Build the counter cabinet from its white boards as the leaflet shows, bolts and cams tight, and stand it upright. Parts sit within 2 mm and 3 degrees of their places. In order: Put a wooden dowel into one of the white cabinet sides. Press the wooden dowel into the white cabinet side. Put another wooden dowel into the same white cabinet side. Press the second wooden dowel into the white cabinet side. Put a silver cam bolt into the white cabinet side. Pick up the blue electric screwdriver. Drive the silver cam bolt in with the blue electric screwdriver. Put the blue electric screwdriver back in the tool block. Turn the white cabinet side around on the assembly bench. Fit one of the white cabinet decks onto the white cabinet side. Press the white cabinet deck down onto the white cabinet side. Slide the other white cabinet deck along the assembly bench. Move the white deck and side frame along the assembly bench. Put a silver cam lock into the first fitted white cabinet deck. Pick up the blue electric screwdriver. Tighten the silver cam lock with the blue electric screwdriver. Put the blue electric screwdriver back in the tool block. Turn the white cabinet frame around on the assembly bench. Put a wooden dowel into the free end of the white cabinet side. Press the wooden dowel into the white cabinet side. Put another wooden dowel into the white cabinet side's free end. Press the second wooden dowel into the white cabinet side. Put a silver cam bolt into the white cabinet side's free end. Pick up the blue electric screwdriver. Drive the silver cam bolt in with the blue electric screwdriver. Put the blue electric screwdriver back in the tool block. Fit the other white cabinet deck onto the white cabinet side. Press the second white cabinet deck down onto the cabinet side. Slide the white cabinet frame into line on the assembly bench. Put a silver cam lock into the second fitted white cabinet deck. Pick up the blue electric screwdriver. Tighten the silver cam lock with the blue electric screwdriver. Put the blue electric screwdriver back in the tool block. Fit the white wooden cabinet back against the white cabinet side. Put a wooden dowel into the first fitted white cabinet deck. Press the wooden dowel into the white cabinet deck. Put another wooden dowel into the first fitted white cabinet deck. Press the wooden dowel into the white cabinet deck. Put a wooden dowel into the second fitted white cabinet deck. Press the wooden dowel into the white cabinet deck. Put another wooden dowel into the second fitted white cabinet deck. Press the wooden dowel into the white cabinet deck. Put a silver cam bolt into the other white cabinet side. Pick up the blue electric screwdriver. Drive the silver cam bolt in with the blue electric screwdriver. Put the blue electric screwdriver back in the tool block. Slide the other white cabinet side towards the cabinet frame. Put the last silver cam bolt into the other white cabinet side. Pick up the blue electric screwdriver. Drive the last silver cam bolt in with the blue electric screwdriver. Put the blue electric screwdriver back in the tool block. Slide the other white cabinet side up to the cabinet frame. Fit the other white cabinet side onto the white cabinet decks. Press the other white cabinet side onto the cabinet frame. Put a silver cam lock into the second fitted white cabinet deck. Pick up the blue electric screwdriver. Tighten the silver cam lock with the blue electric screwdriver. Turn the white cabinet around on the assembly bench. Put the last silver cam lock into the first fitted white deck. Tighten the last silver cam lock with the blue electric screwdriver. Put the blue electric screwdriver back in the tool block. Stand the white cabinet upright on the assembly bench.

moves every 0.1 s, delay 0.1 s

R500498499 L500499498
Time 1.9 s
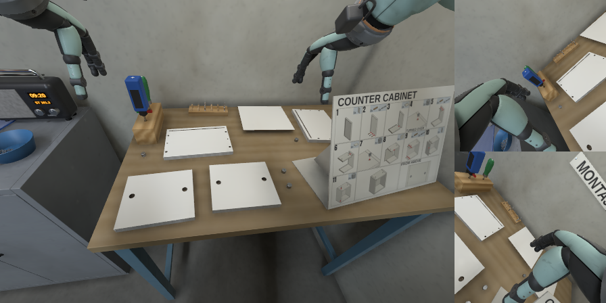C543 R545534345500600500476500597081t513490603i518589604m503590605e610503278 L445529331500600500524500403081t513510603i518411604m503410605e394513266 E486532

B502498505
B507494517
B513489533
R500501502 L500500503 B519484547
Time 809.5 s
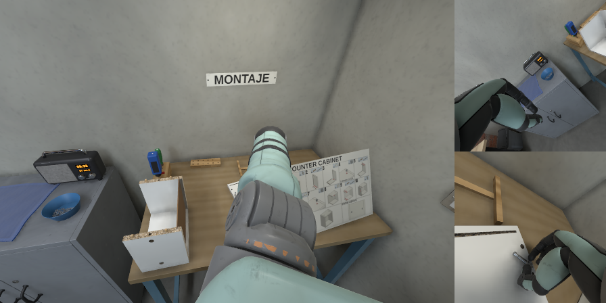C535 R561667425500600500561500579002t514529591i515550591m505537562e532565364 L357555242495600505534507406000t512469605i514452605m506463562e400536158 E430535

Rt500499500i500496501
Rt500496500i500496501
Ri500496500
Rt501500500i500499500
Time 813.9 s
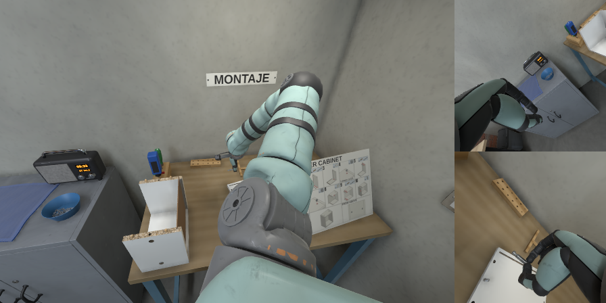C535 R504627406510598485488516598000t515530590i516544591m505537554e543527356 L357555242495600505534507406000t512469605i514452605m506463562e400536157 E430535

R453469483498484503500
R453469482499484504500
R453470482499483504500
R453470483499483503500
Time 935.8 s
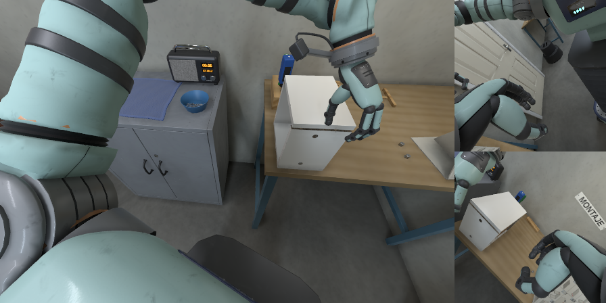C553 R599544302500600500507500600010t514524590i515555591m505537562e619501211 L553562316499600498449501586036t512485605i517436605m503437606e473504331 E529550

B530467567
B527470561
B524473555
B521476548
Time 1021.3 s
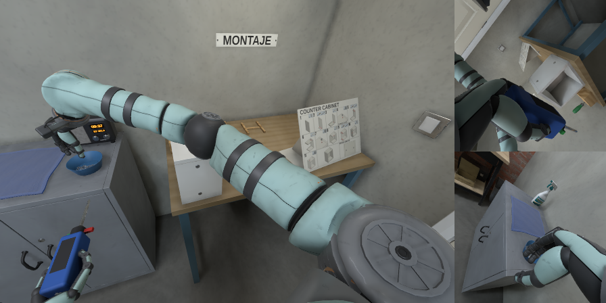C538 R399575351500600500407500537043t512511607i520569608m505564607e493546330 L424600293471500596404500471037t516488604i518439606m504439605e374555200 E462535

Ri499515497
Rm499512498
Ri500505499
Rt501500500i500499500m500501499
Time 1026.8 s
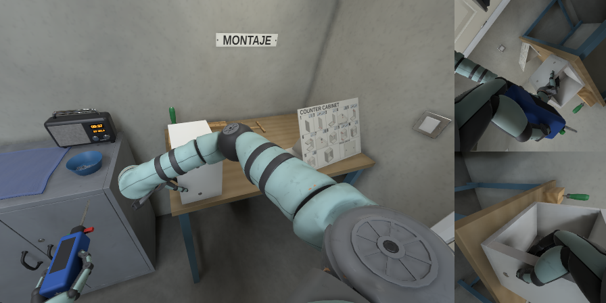C538 R466622363571570510477510597014t513527605i518552606m503553606e509557341 L424600293471500596404500471037t516488604i518439606m504439605e374555200 E462535

Rt503524489i499480491m500488495
Rt503526488i498479491m501488495
hold
Rt502527488
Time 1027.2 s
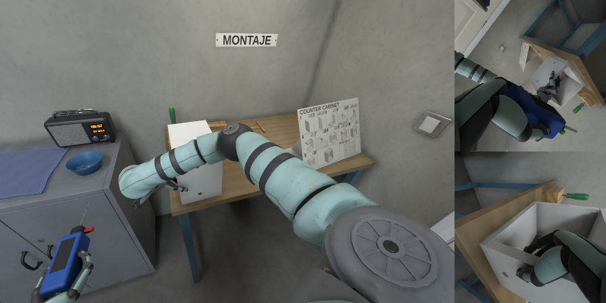C538 R466622363571570510477509597010t514527604i523549605m504550605e509557341 L424600293471500596404500471037t516488604i518439606m504439605e374555200 E462535

Rt502528487m500491496
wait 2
R506500497499497500500
R512500497499494500500
R520500497500492500500
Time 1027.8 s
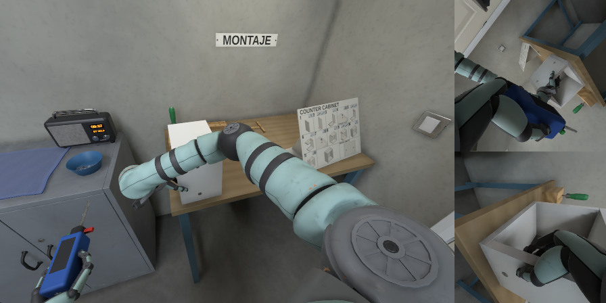C538 R468622363570570512474509596010t515527604i523549605m504550605e512556342 L424600293471500596404500471037t516488604i518439606m504439605e375555200 E462535

R526501498500489500500t502527487i493480490
R529501499499488500500
R529501501499488499500
R527500503499488499500
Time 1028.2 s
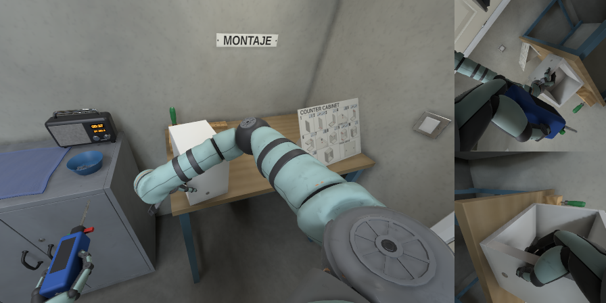C538 R477622363567570523459509591010t514527604i519550605m504550605e525555347 L424600293471500596404500471037t516488604i518439606m504439605e375555200 E462535

R526500504499489500500
R527500505500489500500
R527500505500488500500
R527500507500488500500
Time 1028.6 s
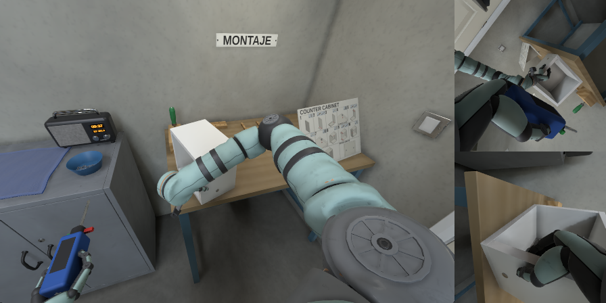C538 R487622365562570535444509582010t514527604i519550605m504550605e539554350 L424600293471500596404500471037t516488604i518439606m504439605e375555200 E462535

R527500508500489499500
R526500509500489499500
R525500510500488500500
R525500512500488500500
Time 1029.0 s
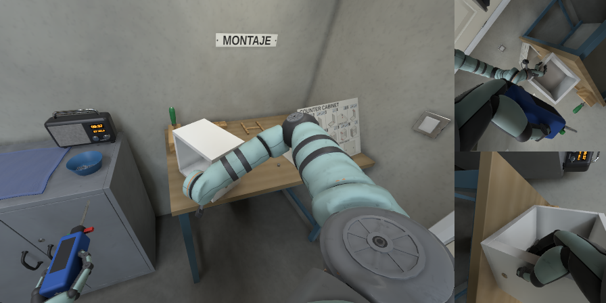C538 R496622369555570545430509571010t514527604i519550605m504550605e554552349 L424600293471500596404500471037t516488604i518439606m504439605e374555200 E462535

R525500513500488500500
R524500514500488500500
R523500514500488499500
R522500515500488499500
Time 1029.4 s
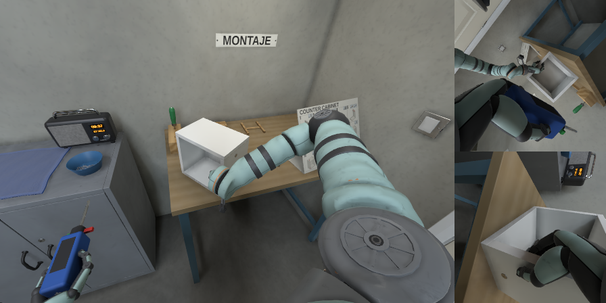C538 R505622374546570555418509557010t514527604i519550605m504550605e568548346 L424600293471500596404500471037t516488604i518439606m504439605e374555201 E462535

R522500517500489500500
R521500518500489500500
R520500518500488500500
R519500519500488500500
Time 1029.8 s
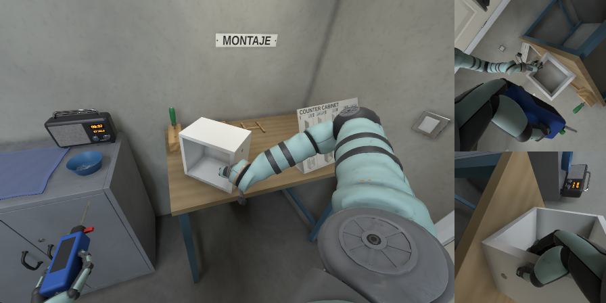C538 R512622381536570562410510542010t514527604i519550605m504550605e578544341 L424600293471500596404500471037t516488604i518439606m504439605e374555201 E462535

R519500520500488500500e515490490
R517500520500488500500
R516500521500488500500
R516499522500488500500
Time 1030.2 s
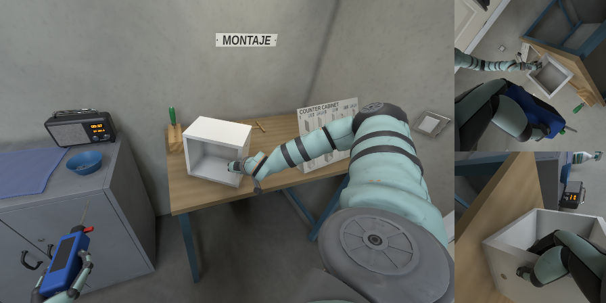C538 R518622389525570567404509525010t515527604i519550605m504550605e584540337 L424599293471500596404500471037t516488604i518439606m504439605e374555201 E462535

R515500523500488500500 Lt498482497
R513500523500488500500
R512499523500488500500
R511499524501488500500t501526488
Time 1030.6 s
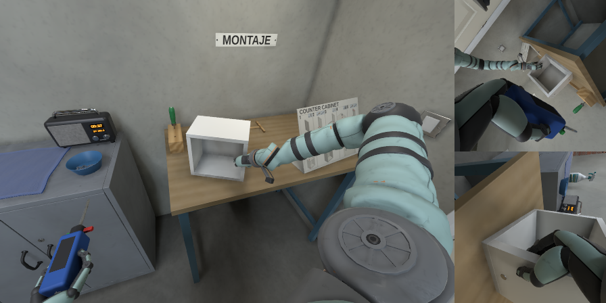C538 R523622399512570570401509508010t515527604i519550605m504550605e586540336 L424599293471500596404500471037t516488604i518439606m504439605e374555201 E462535

R510500524501488499500
R509500523500488499500
R508499523500488500500
R507500520500490500500
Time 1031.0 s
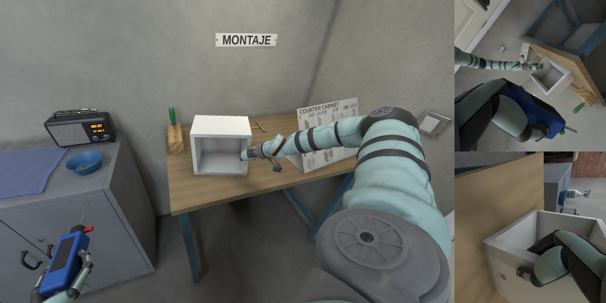C538 R526622408499570571401510490010t515527604i519550605m504549605e586545336 L424599293471500596404500471037t516488604i518439606m504439605e374555201 E462535

R505500515501493500500
R503500509501496500500
hold
hold
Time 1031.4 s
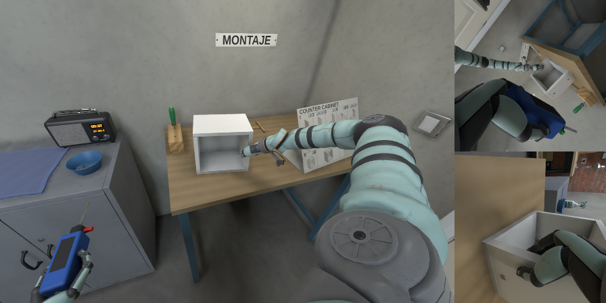C538 R527622413493570571402509481010t515528604i519550605m504550605e585547337 L424599293471500596404500471037t516488604i518439606m504439605e374555201 E462535

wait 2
Rt500520492i498484493m500494497
Rt500507498i499494498m500498499
Rt500499500i500501500m500501500
Ri501501500m500501500
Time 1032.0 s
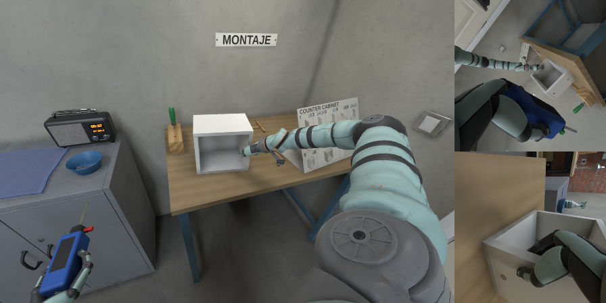C538 R527622414493570571402509481011t514527604i518551605m504550605e585547337 L424599293471500596404500471037t516488604i518439606m504439605e374555200 E462535

Rt501498500i501502500m500502500
Rt501498500i501502500m500502500
R501498499t500495500i500506500m500507500
Rt499489500i499511499m500511500
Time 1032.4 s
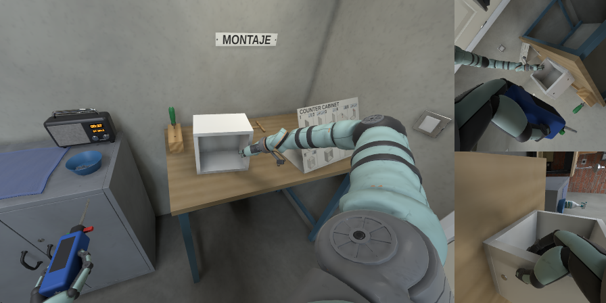C538 R527622413493570571402509481016t515524604i519554606m504553605e585548337 L424599293471500596404500471037t516488604i518439606m504439605e374555200 E462535

Rt499489501i499511500m500512500
hold
Rt499496500
hold
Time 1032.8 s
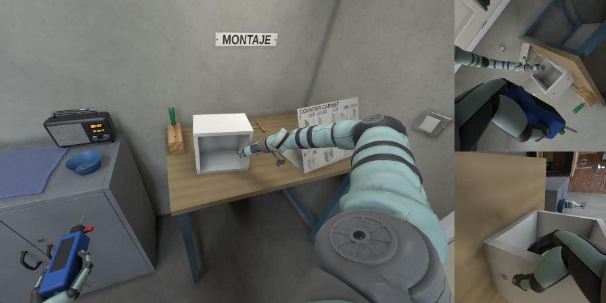C538 R527622413493570571402509481039t513514605i518565605m504565605e585547337 L424599293471500596404500471037t516488604i518439606m504439605e374555200 E462535

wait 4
Lt500482497i499515496
hold
hold
hold
